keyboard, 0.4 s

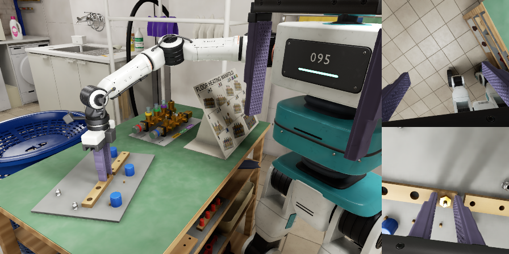R -272 491 727, 0 100 0, 14 0 99, 29. L 125 121 288, 0 100 0, -55 0 83, 128. Base. Camera 1328, 0 41 91, 100 -1 0

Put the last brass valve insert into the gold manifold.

R> r7 x16
